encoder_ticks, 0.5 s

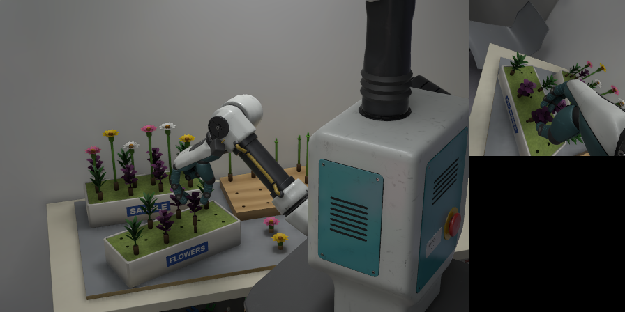R joints 23 5 109 17 -95 -13, 518 -220 160, 0 0 -100, 94 34 0, 25, tips 15 25 124, 24 66 125, 7 64 124, -10 42 56, -22 42 51. Torso joints 376. Base. Camera -402 876 989, 53 -72 -46, -81 -58 -2
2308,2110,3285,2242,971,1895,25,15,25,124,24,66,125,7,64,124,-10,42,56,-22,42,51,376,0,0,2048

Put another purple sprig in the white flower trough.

2292,2109,3267,2239,1004,1886,9,17,42,120,23,57,123,5,57,122,-10,43,56,-21,42,51,375,0,0,2048
